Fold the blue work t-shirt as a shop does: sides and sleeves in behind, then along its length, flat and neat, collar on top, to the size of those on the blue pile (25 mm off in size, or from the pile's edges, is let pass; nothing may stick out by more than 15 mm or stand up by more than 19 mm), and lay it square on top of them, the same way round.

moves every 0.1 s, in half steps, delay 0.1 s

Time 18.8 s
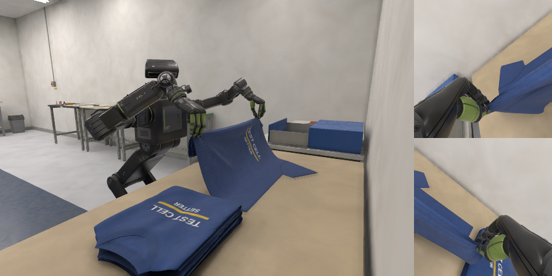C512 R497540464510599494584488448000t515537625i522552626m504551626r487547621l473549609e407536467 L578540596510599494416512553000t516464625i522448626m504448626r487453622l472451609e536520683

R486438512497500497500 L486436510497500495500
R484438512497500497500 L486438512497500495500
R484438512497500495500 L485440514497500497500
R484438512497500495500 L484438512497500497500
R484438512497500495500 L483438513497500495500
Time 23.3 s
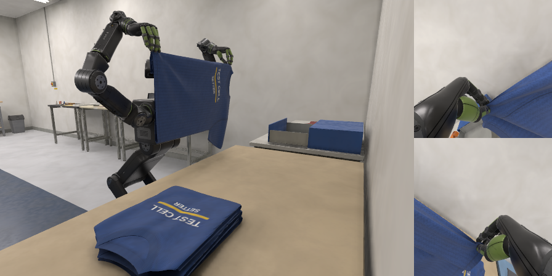C512 R455464495540588475575453453000t515537624i522552626m504552626r487547621l473549609e396495480 L536464627540588476425547547000t516463625i522448626m507448626r487453622l472451609e520496687

hold
hold
hold
hold
hold
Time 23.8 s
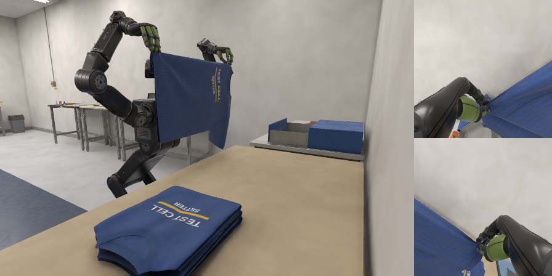C512 R455464495540588475575453453000t515537624i522552626m504552626r487547621l473549609e396495480 L536464627540588476425547547000t516463625i522448626m507448626r487453622l472451609e520496687

hold
hold
hold
hold
hold
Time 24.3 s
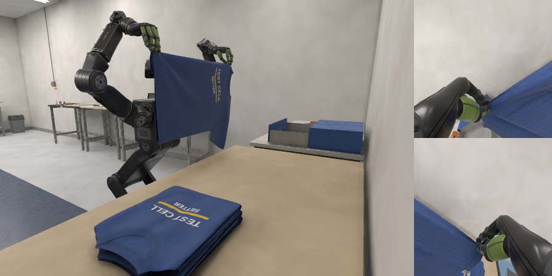C512 R455464495540588475575453453000t515537624i522552626m504552626r487547621l473549609e396495480 L536464627540588476425547547000t516463625i522448626m507448626r487453622l472451609e520496687

hold
hold
hold
hold
hold
R493502504500500498500 L493502504
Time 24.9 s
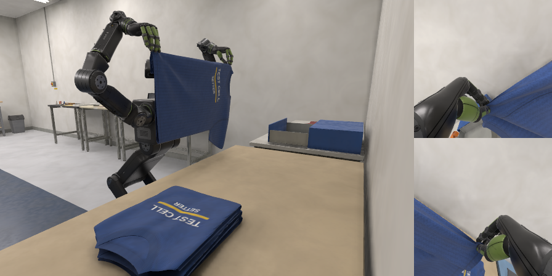C512 R455464495540588475575453453000t515537624i522552626m504552626r487547621l473549609e396495480 L536464627540588476425547547000t516463625i522448626m507448626r487453622l472451609e520496687

R484506510499500496500 L482506511497500497500
R475510515497500495500 L475510516497500495500
R471516517496500493500 L472516519496500493500
R477522514496500493500 L477522514496500493500
R486528510497498495500 L487528507496500493500
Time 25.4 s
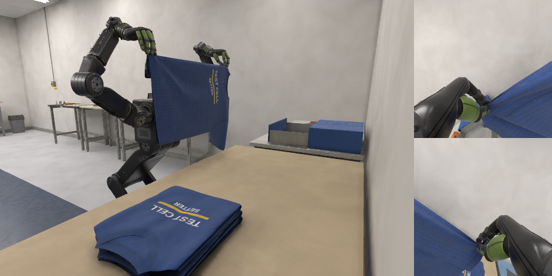C512 R449468499544586473572448454000t515537624i522552626m504552626r487547621l473549609e393498480 L530468631544586473428552545000t516463625i522448626m507448626r487453622l472451609e519499691

R503532497 L505532497498500499500
R519536487500500502500 L522536488501500504500
R530538480503500505500 L531536482503500505500
R534536479503500505500 L534536479503500505500
R534532479503500505500 L532532480503502505500
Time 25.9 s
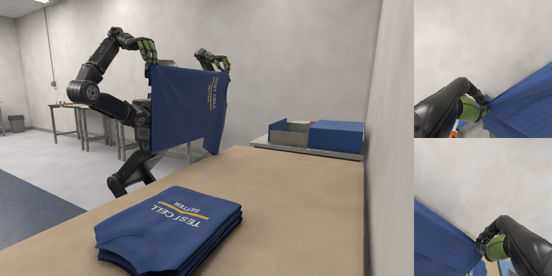C512 R453478496544586473573449455000t515537624i522552626m504552626r487547621l473549609e389506476 L535478628544586473427551545000t516463625i522448626m507448626r487453622l472451609e521507694

R532530480503500505500 L533530482503500505500
R532528480503500505500 L534528481503500505500
R534526479503500505500e497512497 L534526479503500505500e503512505
R536526479503500505500 L536526479503500505500
R534526479503500505500 L534526479503500503500
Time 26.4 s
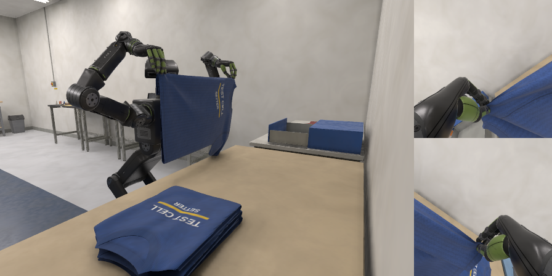C512 R462486491539589476576454453000t515537624i522552626m504552626r487547621l473549609e390510475 L543486622539589476425546547000t516463625i522448626m507448626r487453622l472451609e523510695

R534528479503500505500 L534528479503500503500
R534528479503500503500 L534526479503500505500
R532528480503500503500 L534528479503500505500
R530528480503500505500 L532530480503500505500
R530530480503500505500 L531530482503500505500
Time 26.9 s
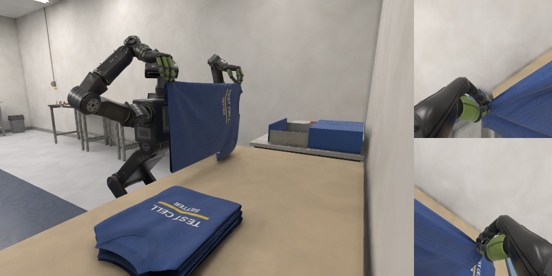C512 R470494486535591479577459452000t515537624i522552626m504552626r487547621l473549609e391513473 L552494617535591479423541549000t516463625i522448626m507448626r487453622l472451609e525512694

R531530482503500505500 L529530483501500506500
R529532483503500505500 L529530483501500506500
R529532483503500505500 L529530483503500505500
R528532481503500505500 L531532482503500505500
R529530483503500505500 L531532482503500505500
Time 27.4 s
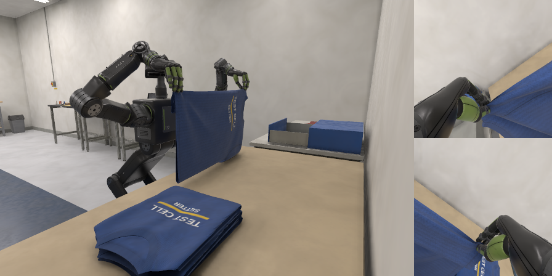C512 R479503480529594482580466450000t515537624i522552626m504552626r487547621l473549609e394516472 L561504612529594482420534550000t516463625i522448626m507448626r487453622l472451609e527515692

R529532483503500505500 L529532483503500505500
R529532483503500505500 L529530483503500505500
R529532483503500505500 L529530483503500505500
R529532483503500505500 L529532483503500505500e505498495
R529532483504500507500 L529532484503500505500
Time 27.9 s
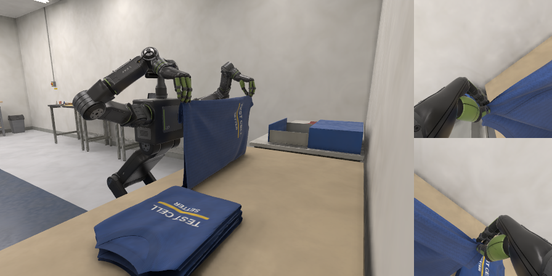C512 R487512476525596485581471449000t515537624i522552626m504552626r487547621l473549609e397517471 L568512607525596485419529551000t516463625i522448626m507448626r487453622l472451609e529516690

R527530483501500506500 L527530485503500505500
R526530481501500506500 L529532483503500505500
R529530483503500505500e514498499 L529530483503500505500
R529530483503500505500 L529530483503500505500
R527530483503500505500 L527532483503500505500
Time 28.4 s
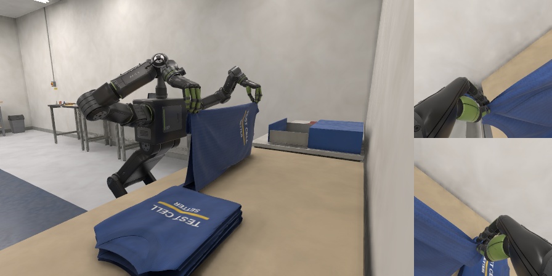C512 R495521471519598488583478449000t515537625i522552626m504552626r487547621l473549609e401518470 L576521602519597489417522552000t516463625i522448626m507448626r487453622l472451609e532516687

R526532481503502505500 L527530483503500505500
R529532483503500505500 L529530483503500505500
R527530483503500505500 L529530483503500505500
R527530483503500505500 L527530485503500505500
R527530483503500505500 L527532485503500505500
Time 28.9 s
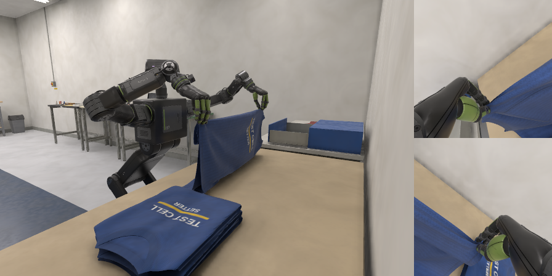C512 R504531465512599492584485448000t515537625i522552626m504552626r487547621l473549609e408519469 L585531597513599492416515553000t516463625i522448626m507448626r487453622l472451609e536517681

R527530483503500503500 L527532483503500505500
R527530483503500503500 L527530483503500505500
R527530483503500505500 L527528483503500505500
R523526486501500506500 L523526486
R518522489501500504500 L520522489503500503500
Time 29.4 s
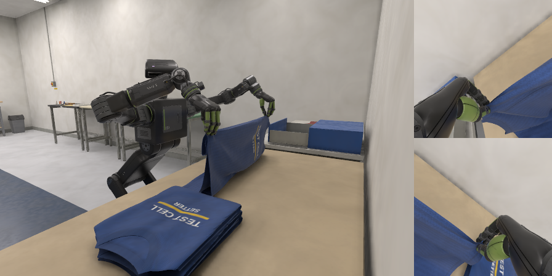C512 R511540460507600495585491448000t514537625i522552626m504552626r487547621l473549609e415521468 L592540592508600496416509553000t516463625i522448626m507448626r487453622l472451609e540518675

R513516493500500502500 L515514492
R509510494502500501500 L509510496500500502500
R503504497 L504504499
R500498500
hold
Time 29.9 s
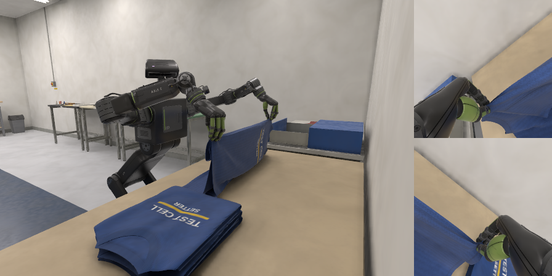C512 R514543459506600497585493448000t514537625i522552626m504551626r487547621l473549609e417521468 L595543590506600497416507553000t516463625i522448626m507448626r487453622l472451609e541518673

hold
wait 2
R496496501
R494496501
hold
hold
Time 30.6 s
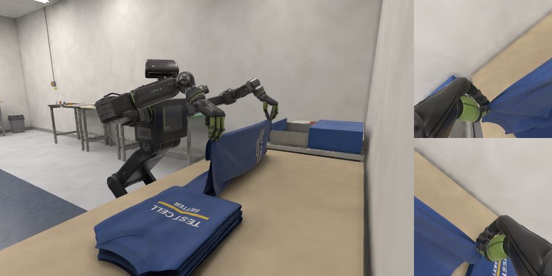C512 R513543459506600497585493448000t514537625i522552626m504551626r487547621l473549609e417521468 L595543590506600496416507553000t516463625i522448626m507448626r487453622l472451609e541518673

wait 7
R497498503 L497498503
R495496503e496494501 L495498503 B502500500
R491496504e494492501 L491498504 B504500500
R489498507 L489498507e496496507 B506500500
R487500507 L488498509e494494510 B507500500
R484498510 L484496510 B508500500
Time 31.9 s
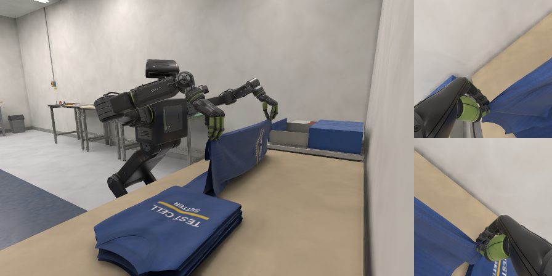C512 R513543459506600497585493448000t514537625i522552626m504551626r487547621l473549609e416520467 L595543591506600497416507553000t516463625i522448626m507448626r487453622l472451609e542518673

R482496511 L482498511 B509500500
R479496514 L479496514 B511500500
R477498514 L477498514 B512500500
R477498514 L477498514 B513500500
R475498515 L475498516 B514500500
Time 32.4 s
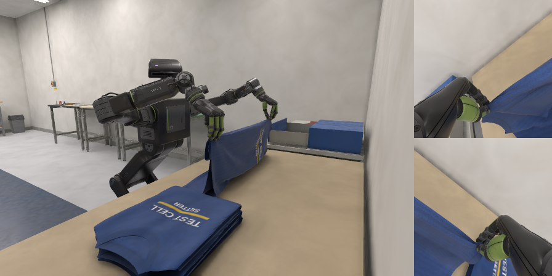C512 R513543459506600496585493448000t514537625i522552626m504551626r487547621l473549609e417521464 L595543591506600496416507553000t516463625i522448626m507448626r487453622l472451609e545519674

R471498517 L473496517 B515500500
R471498517 L471496517 B516500500
R471496517 L471498517 B516500500
R471496517 L471498517 B516500500
R469496518 L469498518 B516500500
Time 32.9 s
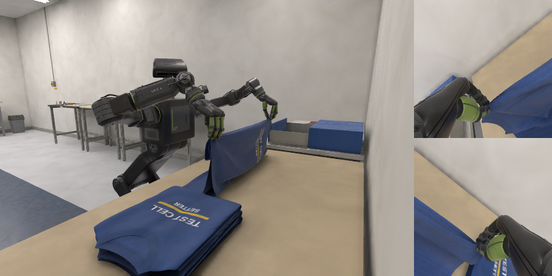C512 R513543459506600496585493447000t514537625i522552626m504551626r487547621l473549609e418522460 L595543590506600496416507553000t516463625i522448626m507448626r487453622l472451609e549520675

R467496518 L468498520 B516500500
R469498518 L472498519 B516500500
R471498517 L473496517 B516500500
R473498517 L471496517 B515500500
R475498516 L473498517 B514500500
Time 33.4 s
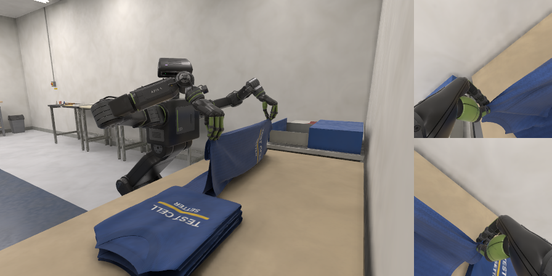C512 R513543459506600496585493447000t514537625i522552626m504551626r487547621l473549609e419524456 L595543591506600496416507553000t516463625i522448626m507448626r487453622l472451609e554523676

R475498515 L475498516 B514500500
R475498515 L477498514 B513500500
R479498514 L480498511 B511500500
R480498511 L480498511 B510500500
R482496511 L482496511 B509500500
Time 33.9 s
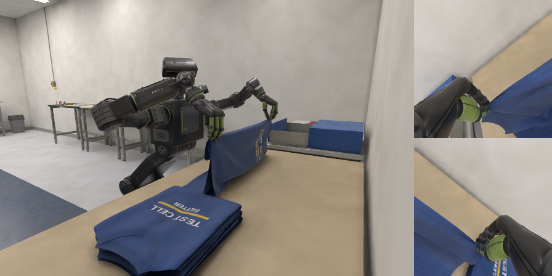C512 R513543459506600496585493447000t514537625i522552626m504551626r487547621l473549609e420525453 L595543591506600496416507553000t516463625i522448626m507448626r487453622l472451609e557524676

R486496510 L486496510 B508500500
R489498507 L488498509 B506500500
R491498504 L491498506 B505500500
R493498504 L493498504 B503500500
hold
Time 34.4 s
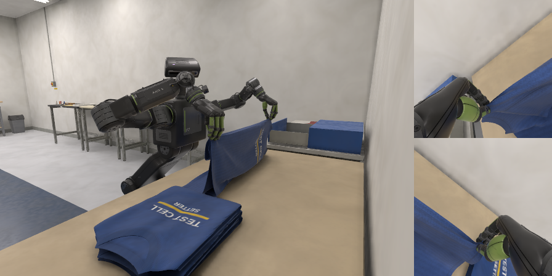C512 R513543459506600496585493447000t514537625i522552626m504551626r487547621l473549609e421526452 L595543591506600497416507553000t516463625i522448626m507448626r487453622l472451609e558525676

hold
hold
hold
hold
hold
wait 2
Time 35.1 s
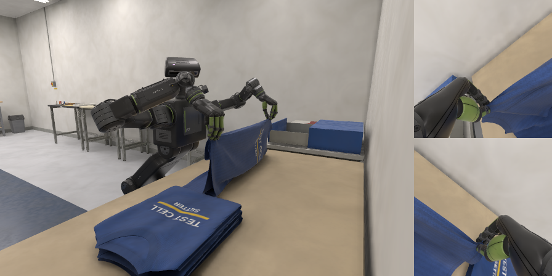C512 R513543459506600497585493447000t514537625i522552626m504551626r487547621l473549609e421526452 L594543591506600497416507553000t516463625i522448626m507448626r487453622l472451609e558525676

hold
R503502497 L503502497
R509508494500500502500 L509508496500500502500
R514514490501500504500 L515514492503500503500
R518518489503500503500 L520518489503500503500
R523522486503500505500 L525522485503500505500
R527524483503500505500 L527526483503500505500
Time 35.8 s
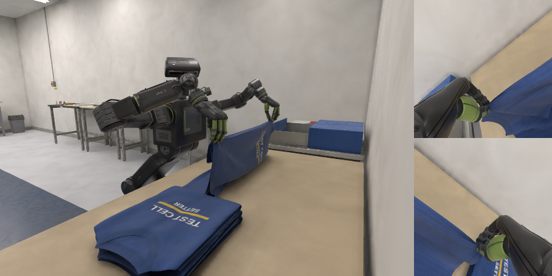C512 R516547457504600498585496447000t514537625i522552626m504551626r487547621l473549609e425526451 L598547588504600498415504553000t516463625i522448626m507448626r487453622l472451609e560525673

R529528483503500505500 L529528483503500505500
R529528483503500505500 L529528484503500505500
R529528483503500505500 L527528483503500505500
R527526483501500504500 L527526483503500505500
R527528483501500504500 L527526483501500506500
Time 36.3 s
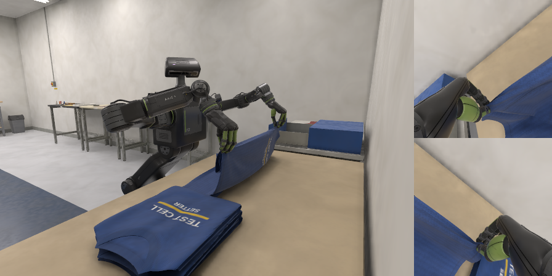C512 R525555452498600502585503448000t514537625i522552626m504551626r487547621l473549609e432527449 L606555584498600502415497553000t516464625i522448626m507448626r487453622l472451609e565525667

R527528483503500505500 L527528485501500504500
R525528484503502505500 L527528485503498503500
R525526484503502505500 L527528483503500505500
R527528483503500505500 L525528485503500505500
R525528484 L525528485503500503500
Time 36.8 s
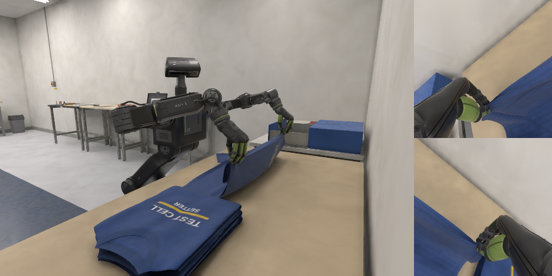C512 R532563447493600505584509447000t514537625i522552626m504551626r487547621l473549609e441528448 L614563579492600505416491553000t516464625i522448626m507448626r487453622l472451609e570525660

R523528486501500504500e527502500 L525528484503500503500
R525528485503500503500e531498501 L525528485503500503500
R525530484503500503500 L525530485503500503500e514500472
R525530484501500504500 L525530485503500503500
R525530484501500506500 L525528485501500504500
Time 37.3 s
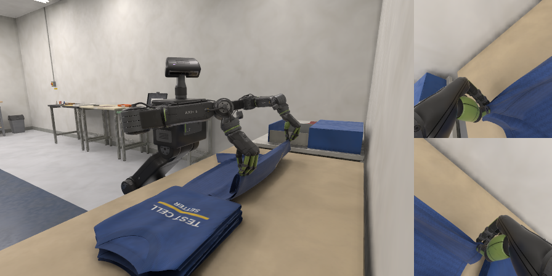C512 R540572443489599507584514448000t515537625i522552626m504551626r487547621l473549609e449529448 L621572574489599508416486553000t516464625i522448626m507448626r487453622l472451609e574526652

R525528485503500503500 L523530486503500505500
R525528485503500503500 L525530484503500505500
R525528484501500504500 L525530484
R525528484501500504500 L525528485503500503500
R525528484503500503500 L527528485503500503500
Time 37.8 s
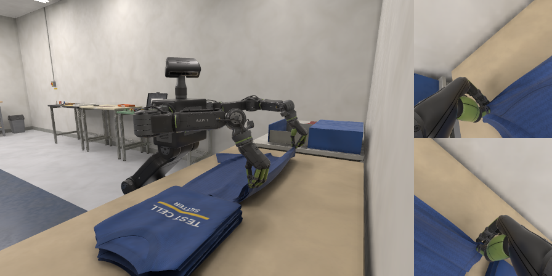C512 R547580438484598510583519448000t515537625i522552626m504551626r487547621l473549609e458532449 L628581570484598510417481552000t516464625i522448626m507448626r487453622l472451609e578529643

R527528483503500503500 L527526483503500503500
R527528483501500504500 L527526483503500503500
R527526483501500504500 L527526483501500504500
R527526483503500503500 L527526485501500504500
R529524483 L529524484503500503500
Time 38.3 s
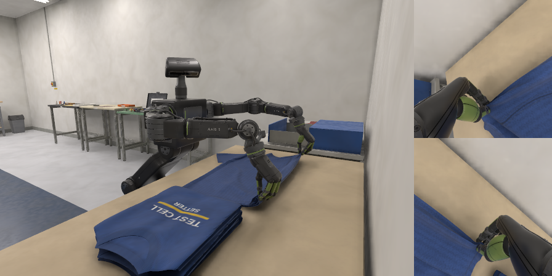C512 R555589433480597513583524449000t515537625i522552626m504551626r487547621l473549609e469535452 L636589565480597512418476552000t516464625i522448626m507448626r487453622l472451609e580532632

R529522483500500502500 L529524483
R525520484 L527520483
R521514486 L521516486500498500500
R516510490 L515508492
R511506493 L509506496
